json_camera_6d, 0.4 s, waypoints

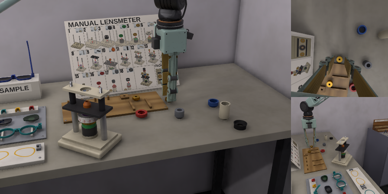R 86 -18 1240, 1 91 42, 26 40 -88, 45. Base. Camera 547, -1 -91 -42
{"arm": {"position": [0.086, -0.018, 1.240], "rotation": [0.967, -0.120, 0.226, 0.255, 0.403, -0.879], "gripper": 0.045}, "base": [0.000, 0.000, 0.000]}

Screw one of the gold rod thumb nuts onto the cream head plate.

{"arm": {"position": [0.086, -0.010, 1.244], "rotation": [0.967, -0.121, 0.225, 0.255, 0.405, -0.878], "gripper": 0.045}, "base": [0.000, 0.000, 0.000]}
